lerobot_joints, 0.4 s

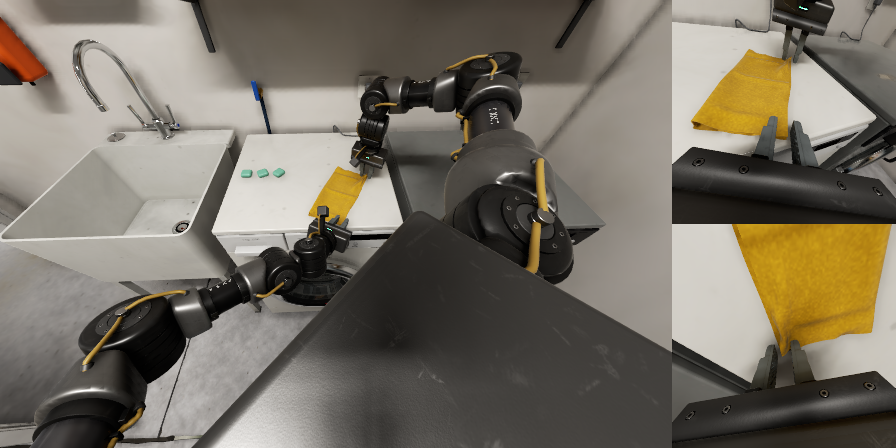R joints 104 72 -121 91 -69 -6 0, 462 -610 19, 11 -14 -98, 95 31 6, 20. L joints 62 -22 -108 76 -1 -35 -106, 381 -382 19, 31 -86 -41, -95 -32 -5, 20. Torso joints 717. Camera 102 -55 555, 42 -45 -79, -73 -68 0
{"right_j1.pos": 103.9, "right_j2.pos": 72.0, "right_j3.pos": -121.2, "right_j4.pos": 90.9, "right_j5.pos": -68.6, "right_j6.pos": -5.9, "right_j7.pos": 0.5, "right_grip.pos": 18, "left_j1.pos": 62.1, "left_j2.pos": -21.7, "left_j3.pos": -108.3, "left_j4.pos": 76.4, "left_j5.pos": -0.8, "left_j6.pos": -34.9, "left_j7.pos": -105.7, "left_grip.pos": 18, "t1.pos": 716.6}

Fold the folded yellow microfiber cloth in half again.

{"right_j1.pos": 105.9, "right_j2.pos": 71.2, "right_j3.pos": -120.2, "right_j4.pos": 90.1, "right_j5.pos": -75.0, "right_j6.pos": -4.4, "right_j7.pos": 6.5, "right_grip.pos": 18, "left_j1.pos": 62.7, "left_j2.pos": -20.3, "left_j3.pos": -105.8, "left_j4.pos": 80.6, "left_j5.pos": -3.1, "left_j6.pos": -36.2, "left_j7.pos": -103.4, "left_grip.pos": 18, "t1.pos": 716.6}
